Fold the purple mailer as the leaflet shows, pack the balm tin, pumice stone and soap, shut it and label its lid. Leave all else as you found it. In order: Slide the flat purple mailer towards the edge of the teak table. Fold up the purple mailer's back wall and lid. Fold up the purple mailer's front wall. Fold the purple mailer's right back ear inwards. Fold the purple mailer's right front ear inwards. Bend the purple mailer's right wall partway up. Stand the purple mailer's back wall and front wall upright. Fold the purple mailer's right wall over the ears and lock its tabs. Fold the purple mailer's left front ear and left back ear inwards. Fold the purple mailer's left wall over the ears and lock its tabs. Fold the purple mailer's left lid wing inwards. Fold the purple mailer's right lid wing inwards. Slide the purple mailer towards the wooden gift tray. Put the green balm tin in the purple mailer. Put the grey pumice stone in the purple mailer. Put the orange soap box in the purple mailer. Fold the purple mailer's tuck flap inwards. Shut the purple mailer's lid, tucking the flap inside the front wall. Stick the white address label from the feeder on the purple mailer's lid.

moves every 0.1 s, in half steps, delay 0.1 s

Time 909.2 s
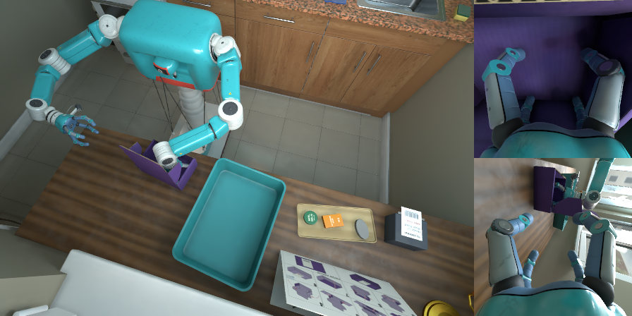C565 R344710377588531465499426432081t500453623i546500623m500547623r453500623e286698467 L430742346496600501595504531105t500559623i559500623m500441623r439500623e493683385

L519488494497506496500
L522492494495508493500r501500500
L523496492496508491500
L524496490496508491500
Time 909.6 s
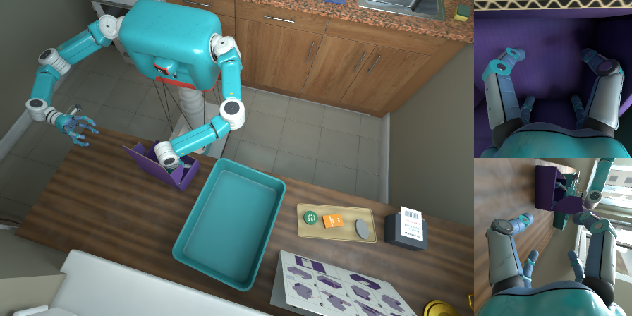C565 R344710377588531465499426432081t500453623i546500623m500547623r453500623e286698467 L434741345500600499596501527104t500558623i559500623m500441623r442500623e495682385

L524496490495508493500
L515496494497506494500
hold
hold
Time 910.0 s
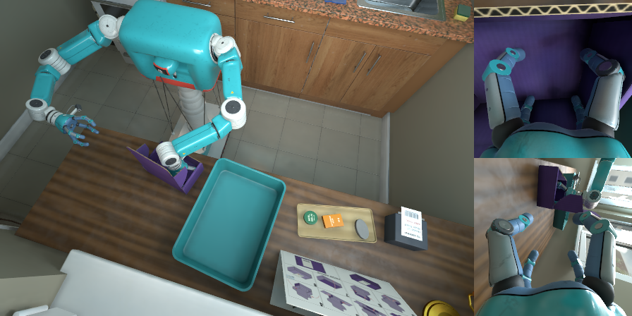C565 R344710377588531465499426432081t500453623i546500623m500547623r453500623e286698467 L438741343504600497597496523104t500558623i559500623m500441623r442500623e495681385

L501498503
L501496503t500498500i497500500m500503500r504500500
R507480508499504511500 L492488511501498503500t500490500i488500500m500511500r512500500
R513460518495508525500 L480478521502498505500t500489500i487500500m500512500r513500500
R517446523495512534500 L477466526503498506500t500491500i488500500m500512500r506500500
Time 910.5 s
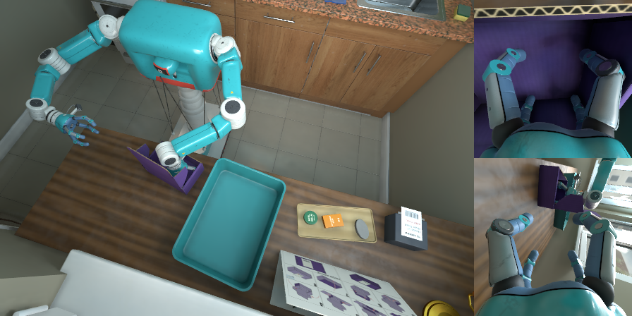C565 R345708378586535463502426433081t500453623i546500623m500547623r453500623e284693469 L436739344504600497597497523093t500553623i553500623m500447623r448500623e495681385

R517446523494512536500e481416522 L479458525503496506500t500495500i494500500m500505500r506500500
R516446520494512536500 L484444516502496505500t500496500i496500500m500504500
R515446522494512536500 L493432512t500504500i495500500m500505500r506500500
R517448523496512537500 L507432520501500503500t500491499i478500496m500523496r523500496
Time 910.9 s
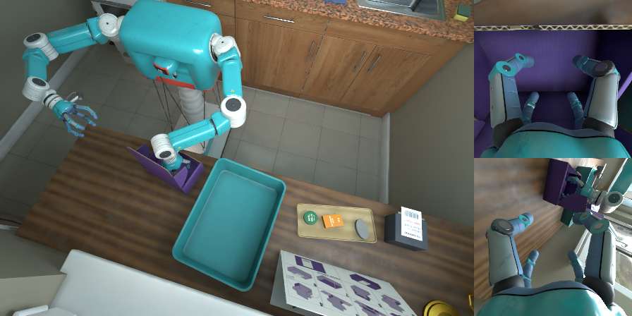C565 R347699381573552455514425435081t500453623i546500623m500547623r453500623e281679472 L432731348500600499597500525078t500546623i545500623m500454623r455500623e495677385

R518448521496512537500 L517442535t500496500i495500500m500505500r505500500e529464505
R520446522494512536500 L530458546t500497500i504500501m500496501r496500501e544470508
R517448523495512534500 L536468554
R517450523497512535500 L543474555501496503500
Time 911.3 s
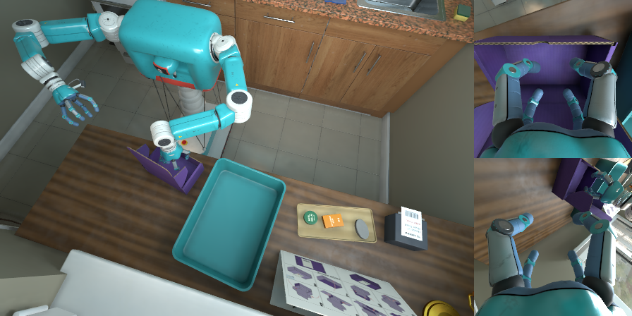C565 R351688386552567447528428436081t500453623i546500623m500547623r453500623e282664473 L435719355499600499597502525065t500542623i536500622m500464623r464500622e502670386

R521446520494512536500 L547470551498492504500m500497500
R520448522494512536500 L551470548496488507500
R518448521495512534500 L553466545495484509500
R518448521497512535500 L555466541494482511500
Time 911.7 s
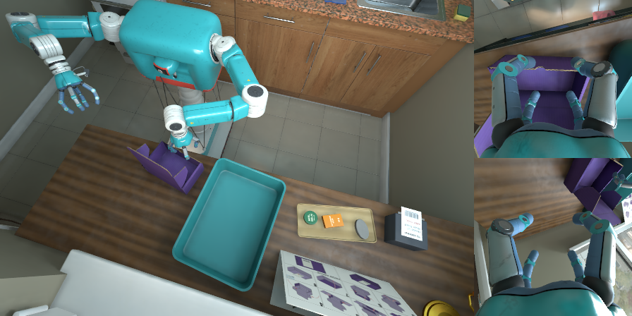C565 R354678390528576441541435436081t500453623i546500623m500547623r453500623e287654469 L445714366496600497595505530073t500543623i543500623m500457624r457500623e516667390

R520450522496512537500 L553466541492482510500
R520450522494512536500e543442476 L553466541492482510500
R518450521495512534500 L553466541495482509500
R512464516496508523500 L536476529496488507500
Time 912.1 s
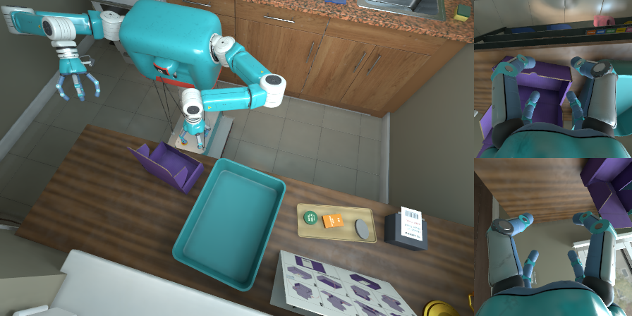C565 R357667394502578437551445434081t500453623i546500623m500547623r453500623e295643463 L457707374489599490590514542074t500543623i543500623m500457624r457500623e532663399

L514488512
hold
R499500502500500500500
R503496504
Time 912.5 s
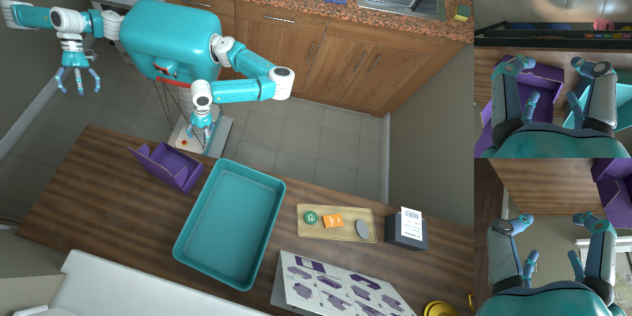C565 R358663396492577436554449433081t500453623i546500623m500547623r453500623e299638461 L461704378487598488587517547074t500543623i543500623m500457624r457500623e537661404

hold
hold
hold
R501496503 L501496503
hold
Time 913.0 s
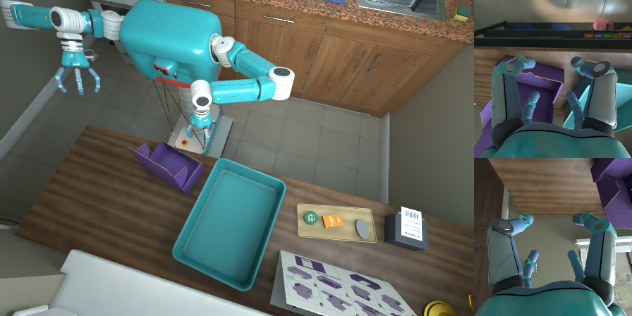C565 R358663396492576436554449433081t500453623i546500623m500547623r453500623e299638461 L461704378487598488587517546074t500543623i543500623m500457624r457500623e537661404

hold
R501498503
hold
B500500501
B498500507
B495500517
B493500528
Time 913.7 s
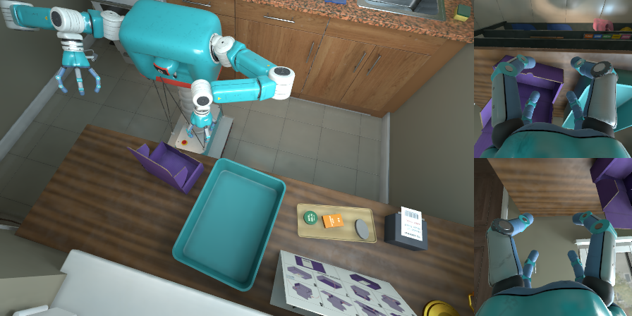C565 R359663396493577436555449433081t500453623i546500623m500547623r453500623e299638461 L462704378487598488586517547074t500543623i543500623m500457624r457500623e538661405

L503496504500498500500 B491501537
R502498501 L502498501 B488502546
R503498499 L502498501 B486503556
B484504566
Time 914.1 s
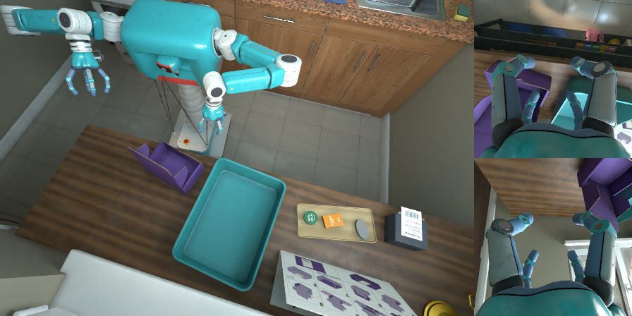C565 R372663394501576436562449441081t500453623i546500623m500547623r453500623e304638450 L476704390489598487579517558074t500543623i543500623m500457624r457500623e548661426

B482505575
R500498500 L502498501 B481507586
R502498501500498500500 B480508596
R503498499 B479509602
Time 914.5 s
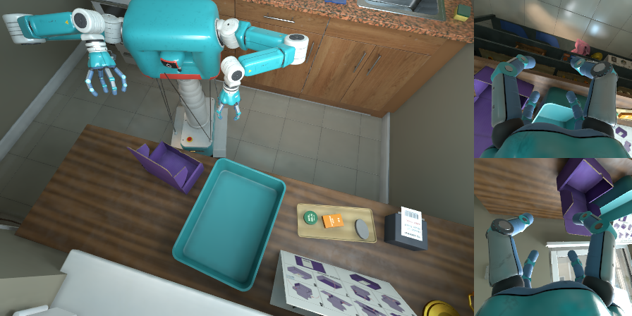C565 R388663394510576436571449451081t500453623i546500623m500547623r453500623e311638442 L492704406491598485570517569074t500543623i543500623m500457624r457500623e556661448

B479511607
B480513608
R501498498 B481515609
L502498501 B483517608
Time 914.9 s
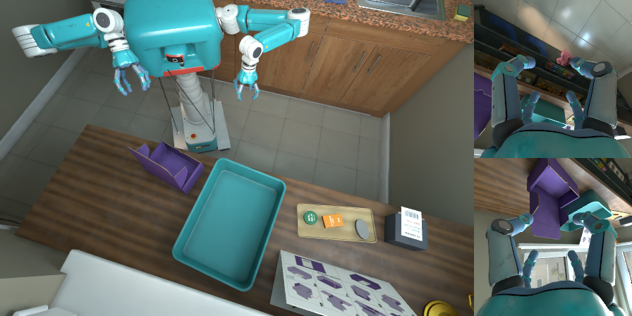C565 R411663398525576441580449468081t500453623i546500623m500547623r453500623e325638427 L510704433494598483552517583074t500543623i543500623m500457624r457500623e563661487

B484519604
B485521599
B486523593
L498498499 B487525587
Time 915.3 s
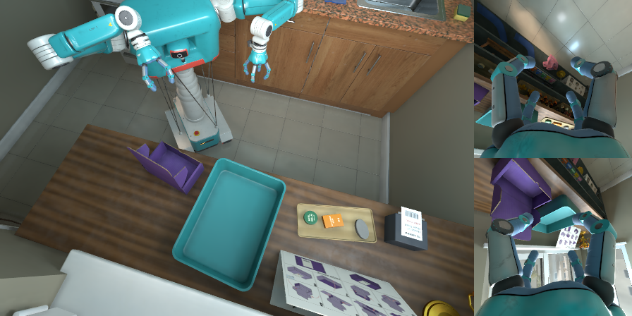C565 R433663404537576447585449486081t500453623i546500623m500547623r453500623e343638414 L522704459498598482533517593074t500543623i543500623m500457624r457500623e561661526

B488526579
B490528570
B492530561
R500498500 L501498498 B495531548
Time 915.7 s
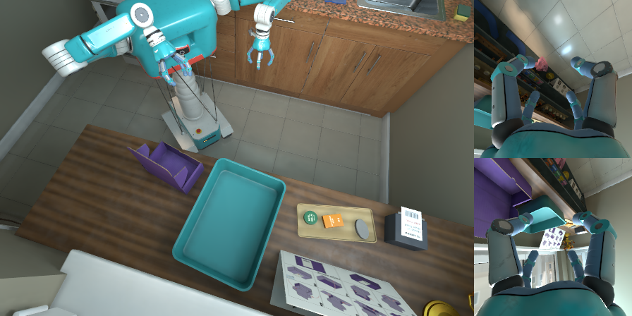C565 R447663411545576453586449499081t500453623i546500623m500547623r453500623e358638407 L527704479501598482519517597074t500543623i543500623m500457624r457500623e556661551

R498498499 B497532530
L499498497 B501534513
R496498500500502500500 B508535504
B518535493
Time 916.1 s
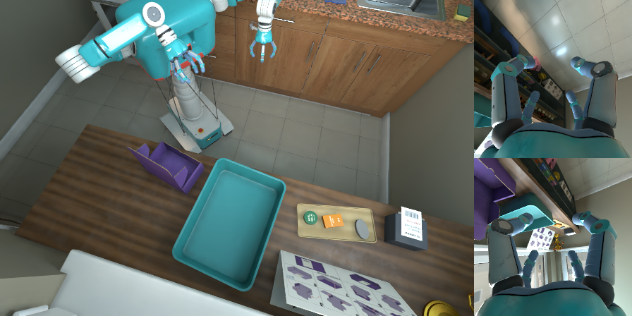C565 R458663414549576458586449509081t500453623i546500623m500547623r453500623e370638401 L530704490503598483508517598074t500543623i543500623m500457624r457500623e551661566

L503500495 B527535488
B536535491
B544535495
B552535498
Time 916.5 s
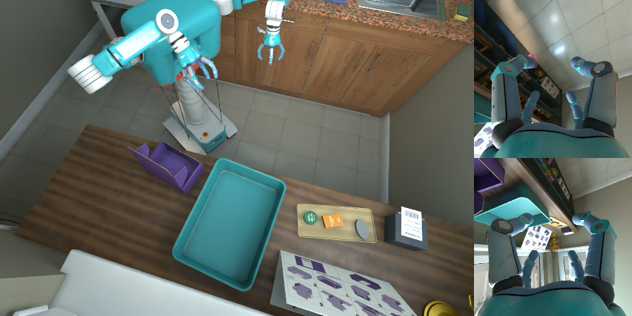C565 R471663405550576460586449511081t500453623i546500623m500547623r453500623e383638390 L541704483503598483505517598074t500543623i543500623m500457624r457500623e557661562

B559534500
L501500498 B563534502
B566534503
B569534503
